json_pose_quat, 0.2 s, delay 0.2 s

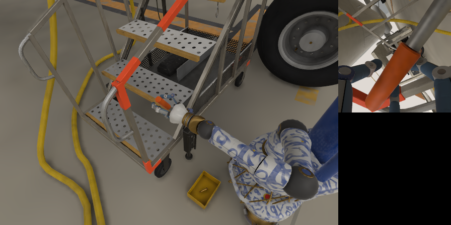R 632 -156 886, 71 -71 1, 61 61 -50, 48, tips 0 -33 147, 27 16 146, -27 16 146. Camera 592 448 1483, 0 -67 -74, -99 9 -8
{"arm": {"position": [0.632, -0.156, 0.886], "rotation": [0.563, 0.092, 0.699, -0.432], "gripper": 0.048, "thumb": [0.000, -0.033, 0.147], "index": [0.027, 0.016, 0.146], "middle": [-0.027, 0.016, 0.146]}}

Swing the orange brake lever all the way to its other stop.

{"arm": {"gripper": 0.030, "thumb": [0.000, -0.023, 0.147], "index": [0.020, 0.011, 0.147], "middle": [-0.019, 0.011, 0.147]}}
